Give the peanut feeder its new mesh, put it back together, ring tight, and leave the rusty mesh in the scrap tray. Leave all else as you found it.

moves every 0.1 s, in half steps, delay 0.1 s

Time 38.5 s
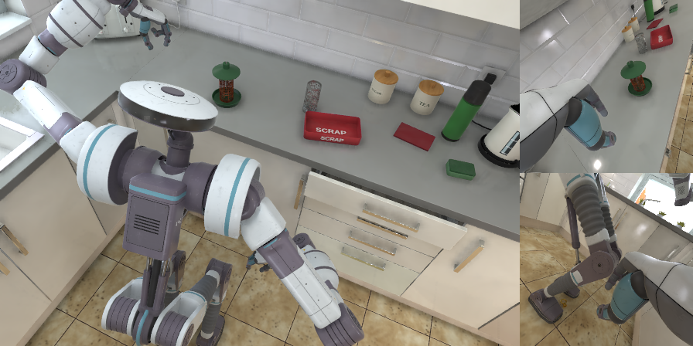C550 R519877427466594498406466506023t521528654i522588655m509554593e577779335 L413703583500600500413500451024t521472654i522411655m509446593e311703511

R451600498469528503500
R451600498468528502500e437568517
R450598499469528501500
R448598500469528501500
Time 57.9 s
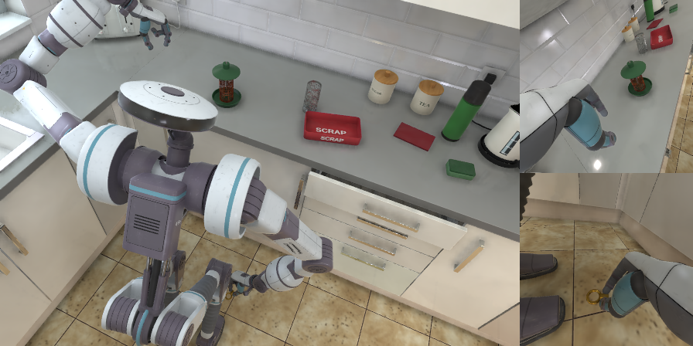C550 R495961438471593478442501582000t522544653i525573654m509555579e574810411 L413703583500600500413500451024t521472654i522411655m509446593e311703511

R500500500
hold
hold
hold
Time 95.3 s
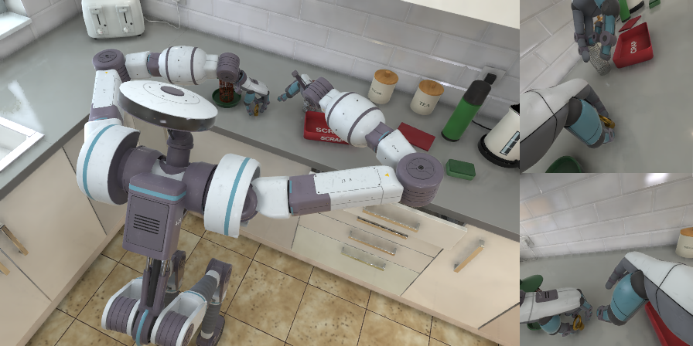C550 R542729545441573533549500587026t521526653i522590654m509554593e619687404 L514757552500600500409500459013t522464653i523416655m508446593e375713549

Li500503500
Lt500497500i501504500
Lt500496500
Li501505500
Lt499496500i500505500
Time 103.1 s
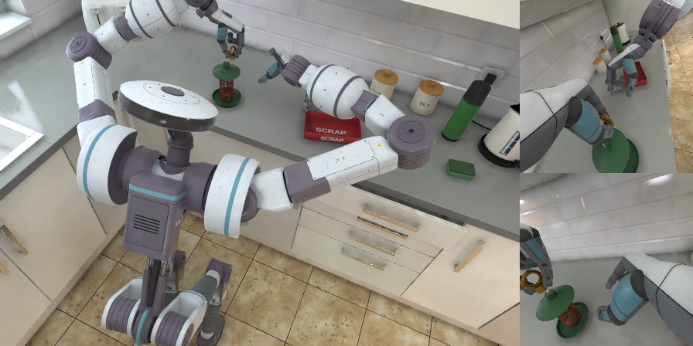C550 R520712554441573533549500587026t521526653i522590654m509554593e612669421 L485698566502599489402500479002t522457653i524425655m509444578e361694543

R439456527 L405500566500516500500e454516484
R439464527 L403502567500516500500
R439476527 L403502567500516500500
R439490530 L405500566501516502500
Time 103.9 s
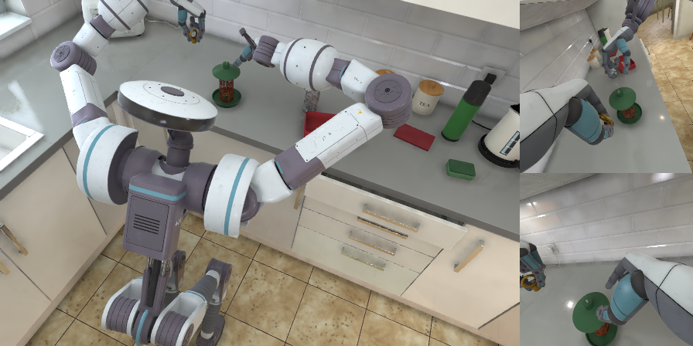C550 R496705565441573533549500587026t521526653i522590654m509554593e598653443 L446699591500599489400500501002t522457653i524425655m509444578e347701538

R477502512 L464498526
L483500511499504503500
L495498503501502502500
R503500501
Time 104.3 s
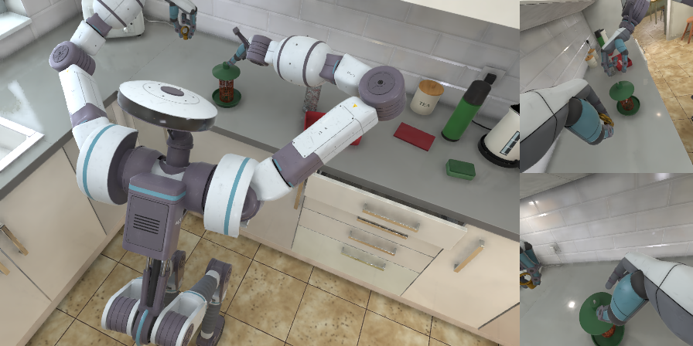C550 R491705567441573533549500587026t521526653i522590654m509554593e594651448 L439699596499599489400500506002t522457653i524425655m509444578e346701538

R500500500
hold
hold
R495506503t500502500
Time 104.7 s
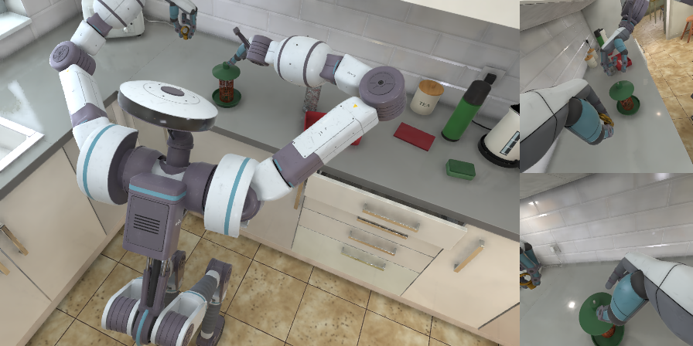C550 R492705567441573533549500587026t521526653i522590654m509554593e594651448 L439699596499599490400500506002t522457653i524425655m509444578e346701538

R487516506
R475530514502498499500t501508499i501495500m500500498
R466540517t500501500i500500501m499500500 L501500502
R464542518t500502500i500499500
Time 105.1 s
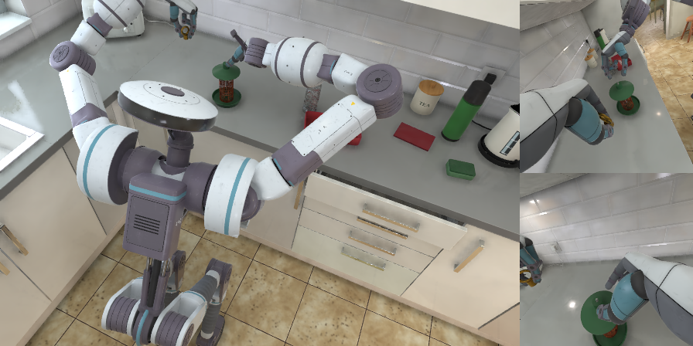C550 R488709569441573533548499587021t522530653i522588654m509554592e593652451 L439699596499599490400500506002t522457653i524425655m509444578e346701538

R469536515t500508499i500492499m500500498
R480524510t500499500i500498500m500500501
R491512504t500502500i500496500
Rt499501501i500497501
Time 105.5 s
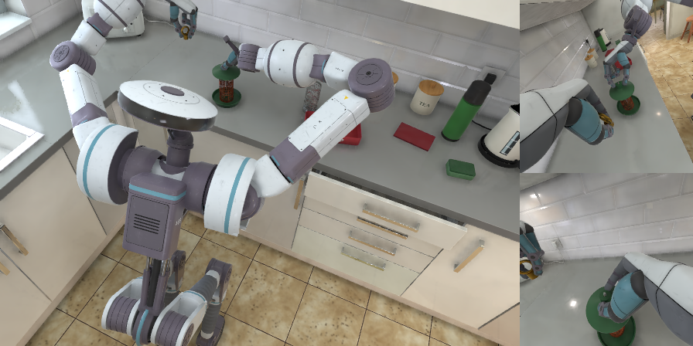C550 R483715572441573533548499588016t522533653i523585654m508554592e589653459 L439699596499599489400500506002t522457653i524425655m509444578e346701538

R500500500t500503500
Rt500504500i501495500
R498500501t500504500i501493500
hold
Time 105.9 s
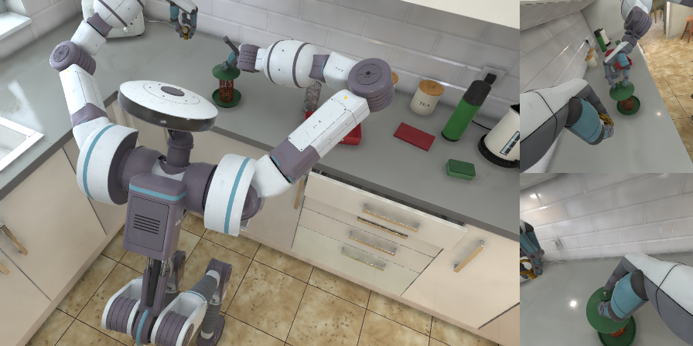C550 R483716572441573534548499587012t521535653i523581655m508554593e589653459 L439699596499599490400500506002t522457653i524425655m509444578e346701538

Rt501503499i501494498m500501499
Rt501512496i502487495m500500497
Rt502521493i503479492m500499496
R500500500t502522493i503479493m500500496
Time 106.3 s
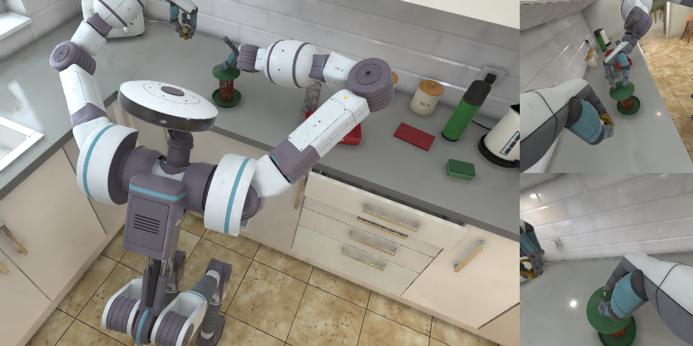C550 R483716572441573534548499587009t521536653i524578654m508554591e589653459 L439699596499599490400500506002t522457653i524425655m509444578e346701538

R500496500m500500496
R502488499i504479493m500500496
R500474500t503521494m500500496
R500456500m500500496
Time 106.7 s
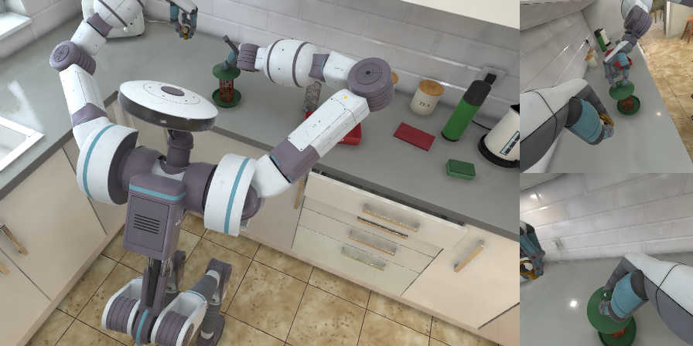C550 R483714572441573534548499587008t521538652i524578654m508554586e589653459 L439699596499599489400500506002t522457653i524425655m509444578e346701538

R501442497e494476480
R504432495i502479493m500500496e498476475
R512438485
R523450469m500500497
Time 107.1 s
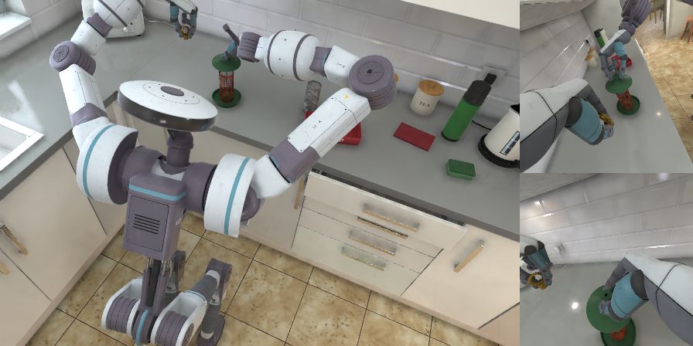C550 R483703571441573534548499588008t521538652i524578654m509554582e588648455 L439699596499599489400500506002t522457653i524425655m509444578e346701538

R534474449t504521494m500501498
R546494435
R551518429e553534430
R550540430e554546436
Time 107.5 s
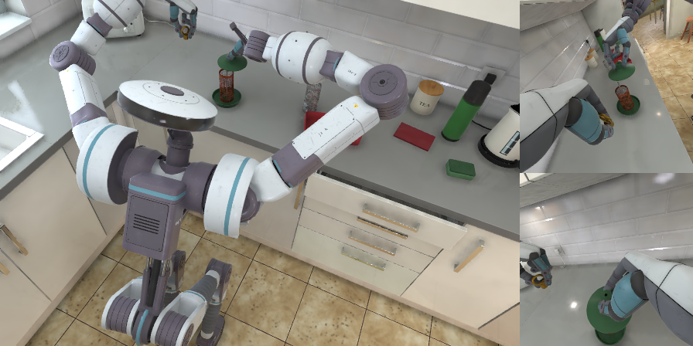C550 R490699561441573534549499587009t521538653i523578654m509555579e593647444 L439699596499599489400500506002t522457653i524425655m509444578e346700538

R544562438e550552449
R536578448e543554460
R533590455e540560469
R531594456e538564473
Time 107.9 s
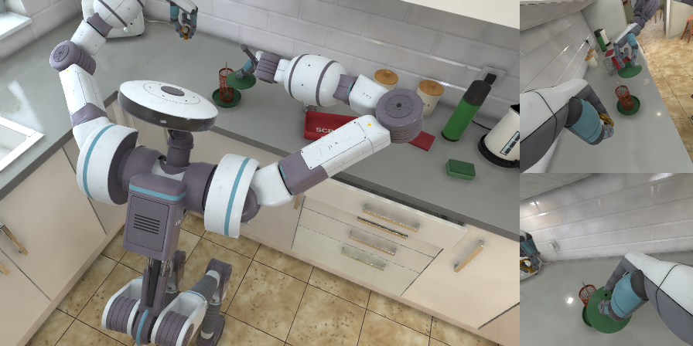C550 R499712549441573534549499587009t521538653i523578655m509555579e604657433 L439699596499599490400500506002t522457653i524425655m509444578e346700538

R529594460
R523594466
R517594475
R509590485498500501500 Lt503483494i503517494
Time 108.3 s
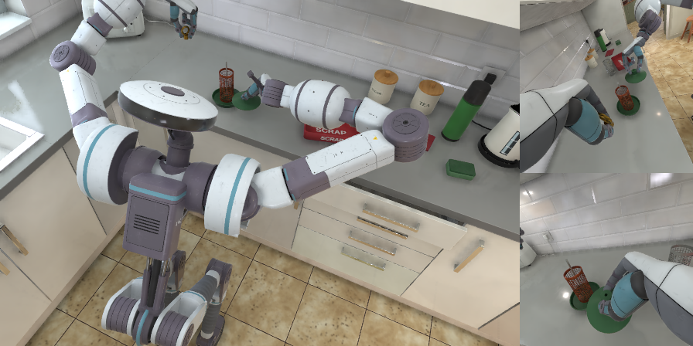C550 R505731542441573534549499587009t521538653i523578655m509555579e611670429 L439699596499599490400500506002t522457653i524425655m509444578e346701538

R505582492
R501568497
R502552499
R500534500
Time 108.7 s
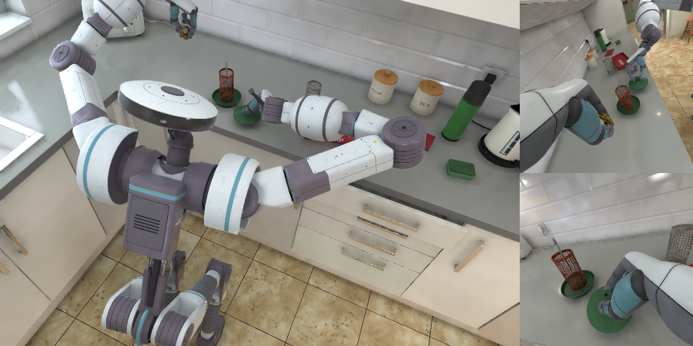C550 R506746540440573533548500587009t521538653i523578655m509555579e614679431 L439699596499599490400500506002t522457653i524425655m509444578e346700538

R500520500
R499510498
R500506500t502511497i502489497
Rt499500500i500499500
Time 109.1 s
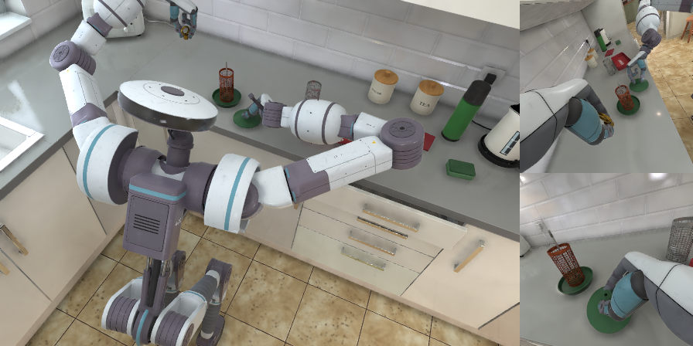C550 R506750540440573533548500587009t522538653i523578655m509555579e614682433 L439699596499599490400500506002t522457653i524425655m509444578e346700538

Rt499499500i500501500
R500502500 L500500500
Rt499500500i500501500
Rt500499500
Rt500496500i499504500
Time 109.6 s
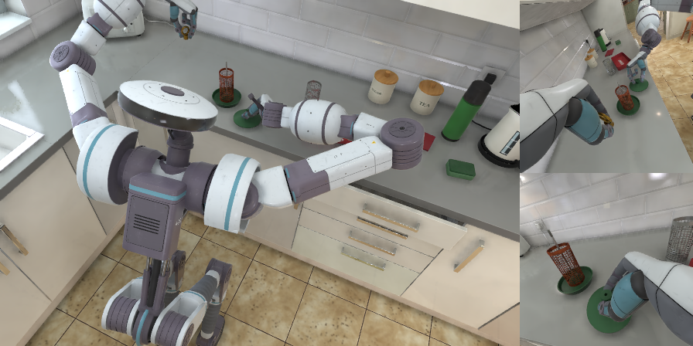C550 R506750540440573533549500587012t521535653i523580655m509555579e614682433 L439699596499599490400500506002t522457653i524425655m509444578e346701538

hold
Rm500500501
Ri500502500m500499507
Rm500500507
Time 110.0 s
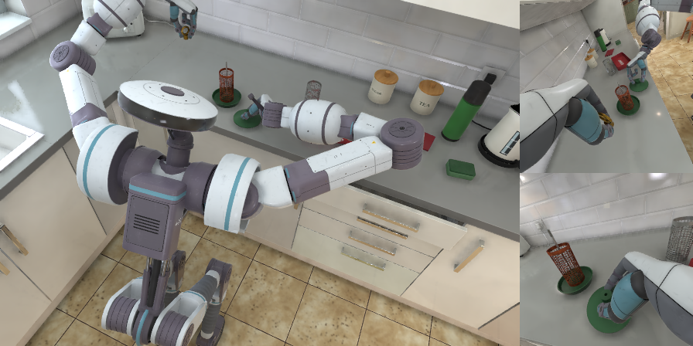C550 R506750540440573533549500587017t521532653i523584655m509555580e614682433 L439699596499599490400500506002t522457653i524425655m509444578e346701538

Rm500500504
Rm500498505
Rm500498505
hold
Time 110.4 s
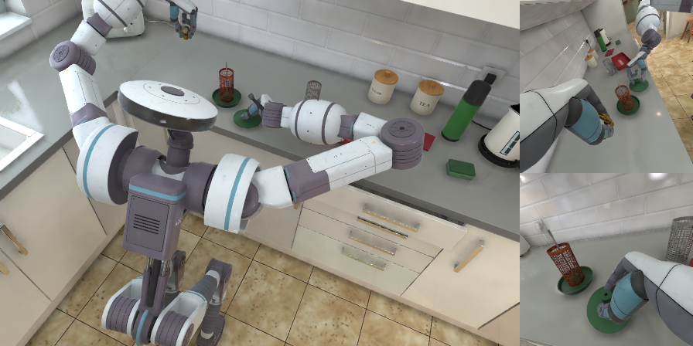C550 R506750540440573533549500587017t521532653i523585655m509553588e614682433 L439699596499599490400500506002t522457653i524425655m509444578e346701538

Rt500498500i500502500m500500503
R502492499t500494500i499505500m500501502
R503484498t500491501i499508500e504500488
R504468500t500489500i499510499m500501501
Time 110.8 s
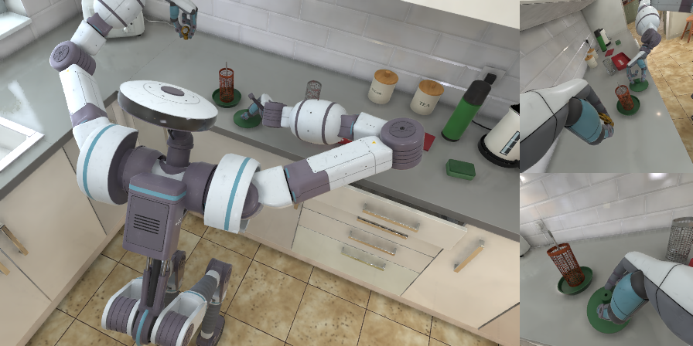C550 R506749540440573533549500587022t521528653i522588655m509553592e614682433 L439699596499599489400500506002t522457653i524425655m509444578e346701538

R503454505t500489500i499511500m500501501
R495436522t500489500i499512500
R486428540t500488500i499511500
R474424560t500491500i500509500
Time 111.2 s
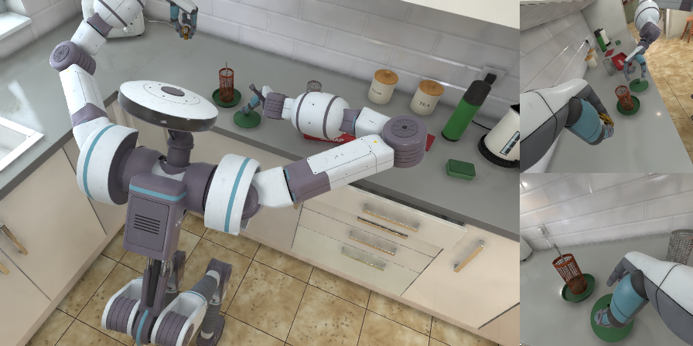C550 R506739543440573533549500587042t521515653i521602655m509554593e613678430 L439699596499599490400500506002t522457653i524425655m509444578e346701538

R466422569
R462424574e453436559
R461426573500502500500t500499500e453446559
R463442564e457456554
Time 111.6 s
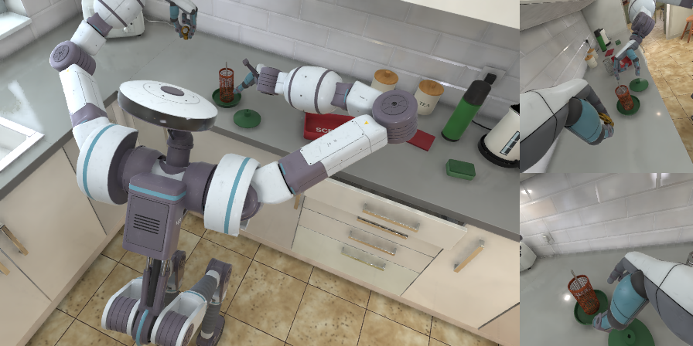C550 R499724556440573533548500588053t521508653i521609655m509554593e605664440 L439699596499599489400500506002t522457653i524425655m509444578e346700538

R467460552
R476482537
R485496521
R494502509
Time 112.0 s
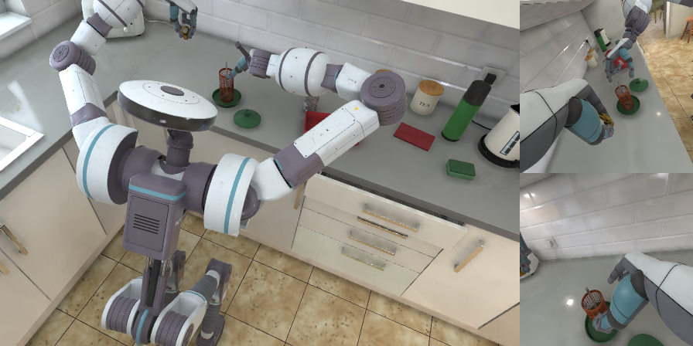C550 R493717566441573533549500587054t521507653i521609655m509554593e597656449 L439699596499599490400500506002t522457653i524425655m509444578e346700538

hold
hold
hold
hold
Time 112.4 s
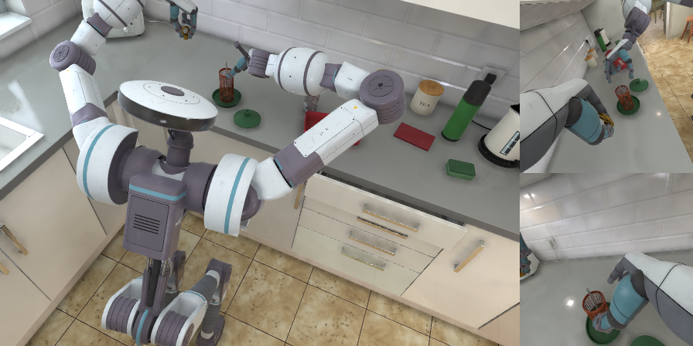C550 R492717566440573533549500587054t521507653i521609655m509554593e596656451 L439699596499599490400500506002t522457653i524425655m509444578e346700538

R495508503
R488516508t500505500i500496500m500500499
R475530514t500501500i500499500m500501500
R469540518t500503500i500498500m500501500
R467542519t500499500m500500501
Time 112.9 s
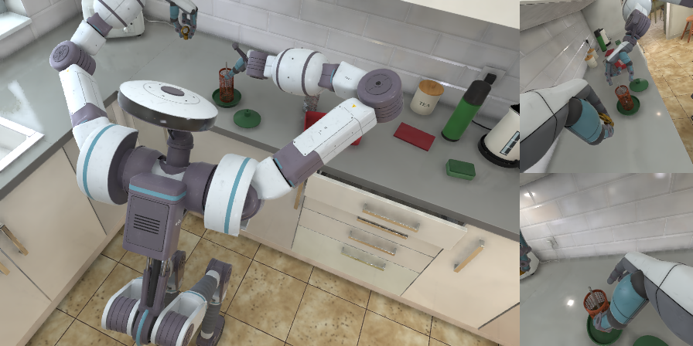C550 R490720568440573534549500587050t521510653i521606655m509554592e595657454 L439699596499599490400500506002t522457653i524425655m509444578e346700538

R473534517t500501500
R483522511t500504500i500496500
R492514505500500500500
Rt500505500i500496500
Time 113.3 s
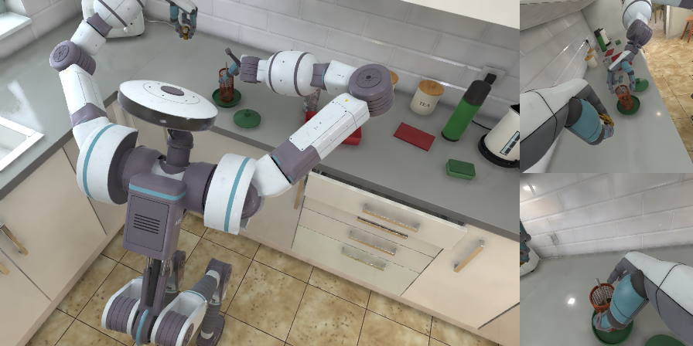C550 R484727571440573533549500587049t521511653i521606655m509554593e591659462 L439699596499599489400500506002t522457653i524425655m509444578e346700538

Rt500504500i500495500
Rt500504500
Rt500504500i500495500
Rt500504500i500495500
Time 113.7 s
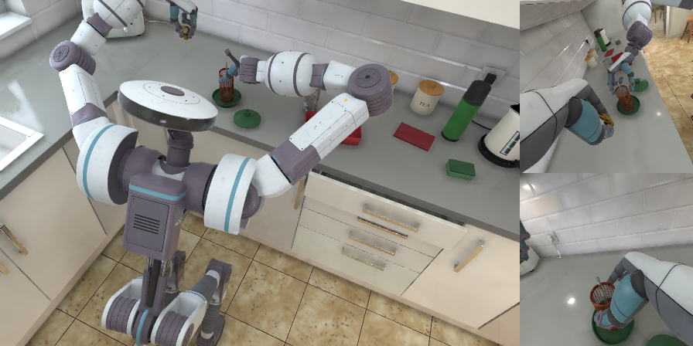C550 R484728571440573533549500587041t521516653i521600655m509554593e591660463 L439699596499599490400500506002t522457653i524425655m509444578e346700538

Rt500504500i500495500
Rt500501500i500497500m500500499
Rt501508499i501491499m500500497
Rt501515498i502485498m500499496
R500494500t501518497i502483497m500499496
R500482500t501519497i502481497m500500496
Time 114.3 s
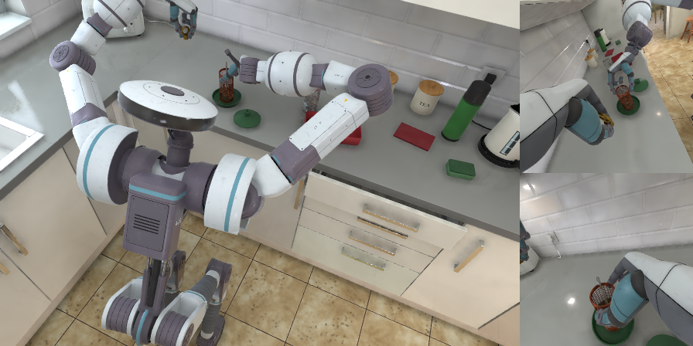C550 R484728571441573533549500587036t521519653i521595655m509554591e591660463 L439699596499599490400500506002t522457653i524425655m509444578e346700538

R500460500m500500496e497482488
R499436498m500500496e493468478
R500412500m500500496e489458472
R498396501e484448465
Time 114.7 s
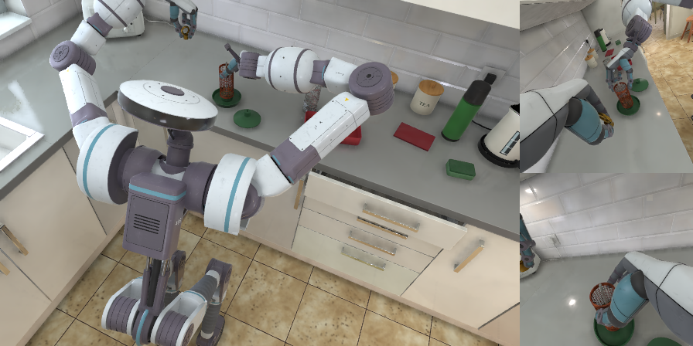C550 R484721571440573533549500587034t521520653i521595655m509554586e591656460 L439699596499599489400500506002t522457653i524425655m509444578e346700538

R498386501m500500496e483446463
R500384500e484452465
R502386499m500501497e487460468
R506394498e489468472
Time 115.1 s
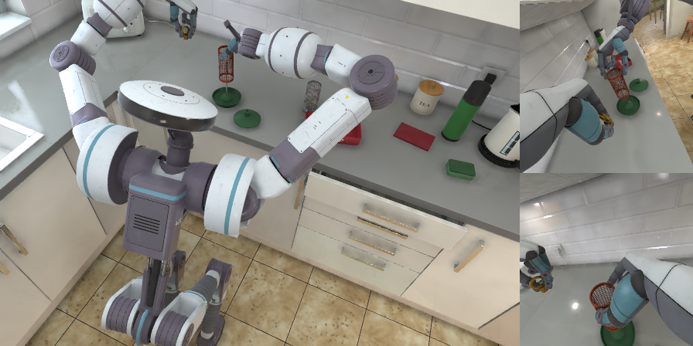C550 R484699571440573533549500587034t521520653i521595655m509554581e588646453 L439699596499599490400500506002t522457653i524425655m509444578e346700538

R517406494e498478468
R536428486m500501499e516494461
R560456475e535514451
R585482466e551532439
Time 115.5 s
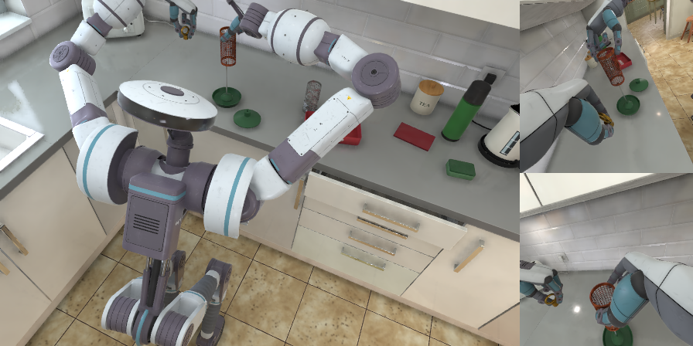C550 R487680570441573533549500587035t521520653i521595655m509555580e588641446 L439699596499599489400500506002t522457653i524425655m509444578e346701538

R600502459e561548429
R606510458e564556425
R606514458e562562427
R606512458e557562425
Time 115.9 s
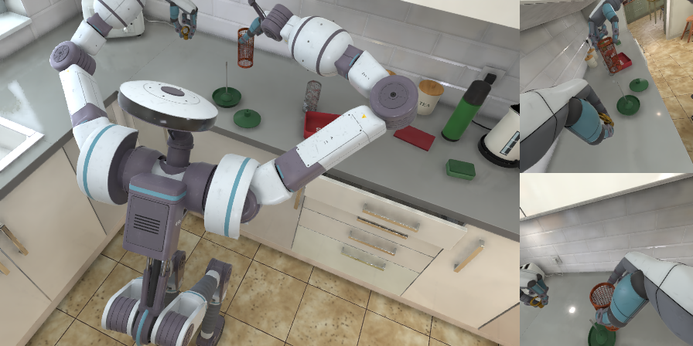C550 R506679563440573533549500587035t521520653i521595655m509556579e599650433 L439699596499599490400500506002t522457653i524425655m509444578e346701538

R606512458e549564428
R605514456e545566426
R605514456e540570429
R606512458e535570429
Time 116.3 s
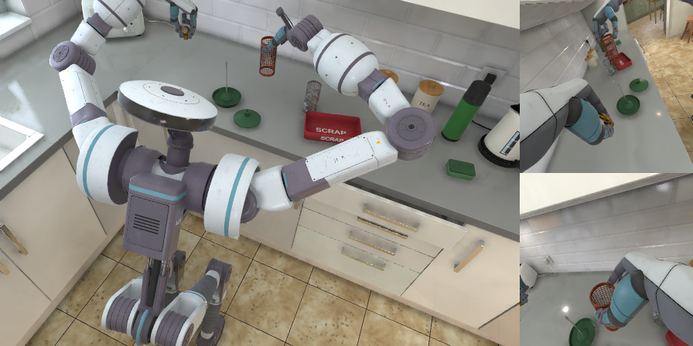C550 R527681554440573533549500587035t521520653i521595655m509556579e610663418 L439699596499599490400500506002t522457653i524425655m509444578e346701538

R606512458e530570433
R606512458e524566434
R605512456e521568436
R606512458
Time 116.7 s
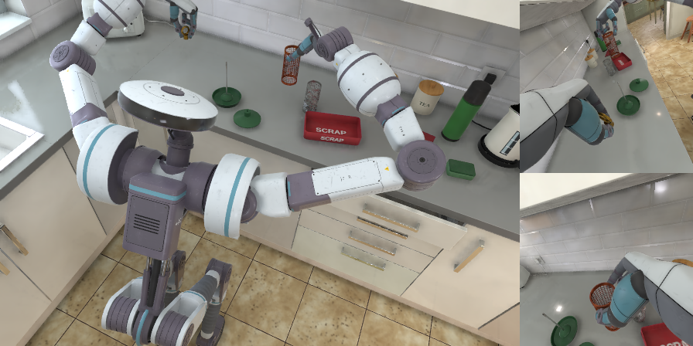C550 R549684546440573533549500587035t521520653i521595655m509556579e617677404 L439699596499599490400500506002t522457653i524425655m509444578e346700538

R606514458
R604514459
R600520459
R592532462
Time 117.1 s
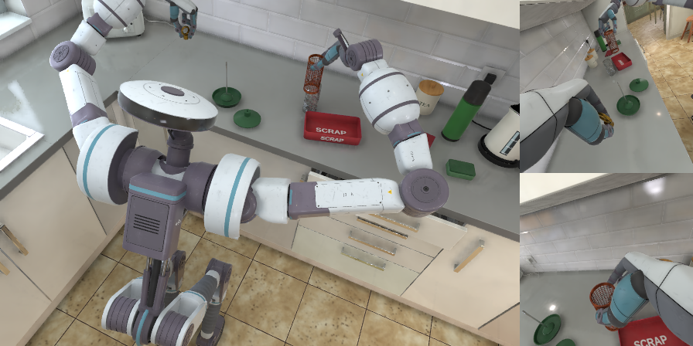C550 R570687537440573533548500587035t521520653i521595655m509556579e619690392 L439699596499599490400500506002t522457653i524425655m509444578e346701538

R581550467
R568570473
R555582479
R544584483
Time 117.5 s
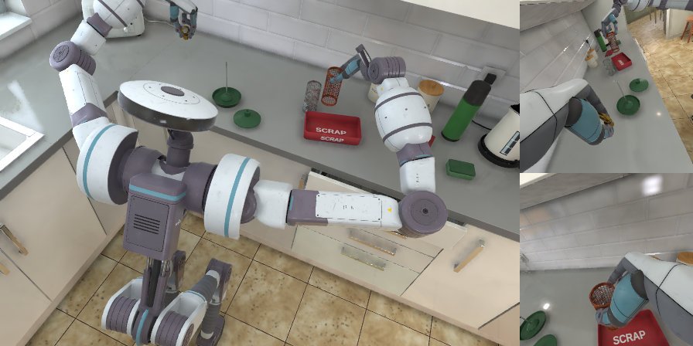C550 R587696531440573533548500588035t521520653i521595655m509556579e620702384 L439699596499599490400500506002t522457653i524425655m509444578e346701538

R530568488
R519548492
R509524496
R503510498
